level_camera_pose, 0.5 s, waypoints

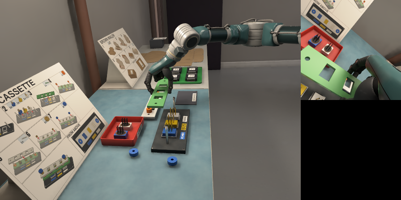R 7 354 853, 0 100 1, -98 0 20, 50, tips 15 13 125, 24 78 125, 6 79 125, -10 43 56, -22 42 51. Base. Camera 1325, -4 42 91, 100 9 0
R502588463500600501402500520050t500500500i500500500m500500500r500500500l500500500 B500500500

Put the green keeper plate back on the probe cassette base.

R508592441500600501402500520035t502527495i499486498m499487497r500501500l501499501
